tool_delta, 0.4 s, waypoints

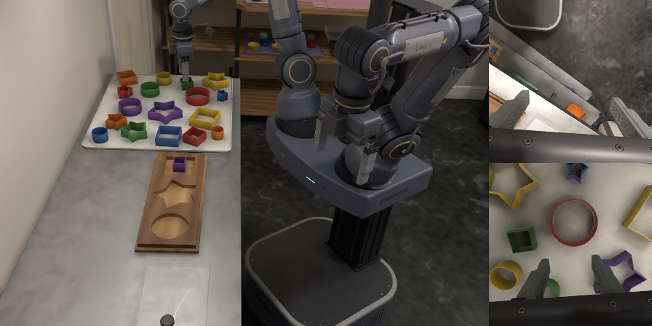R -169 729 1467, 0 100 -1, 25 -1 -97, 56. L 207 542 747, 0 100 0, 54 0 -84, 110. Base. Camera 833, 3 60 80, 100 -4 0

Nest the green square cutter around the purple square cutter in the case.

R515422524501500495500 L500500500500500500500 B500500500
